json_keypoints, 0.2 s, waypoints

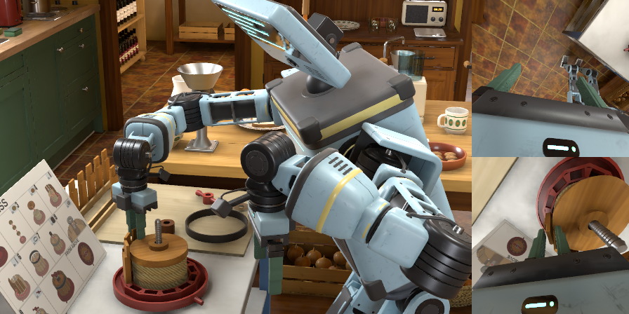R 513 -132 124, 0 0 -100, -64 77 0, 20. L 306 411 310, 0 0 -100, 0 -100 0, 110. Base. Camera 546 1473 944, -16 -92 -37, -98 17 0
{"right": {"points": [513.3, -131.7, 244.4, 526.0, -147.6, 124.5, 500.5, -117.1, 124.3]}, "left": {"points": [306.5, 410.9, 430.4, 306.2, 345.8, 310.4, 306.2, 475.8, 310.3]}, "base": [0.0, 0.0, 0.000]}

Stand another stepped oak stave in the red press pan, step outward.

{"right": {"points": [513.3, -131.7, 245.5, 526.0, -147.6, 125.5, 500.5, -117.1, 125.4]}, "left": {"points": [306.4, 411.2, 430.5, 306.0, 346.1, 310.6, 306.0, 476.1, 310.4]}, "base": [0.0, 0.1, 0.000]}
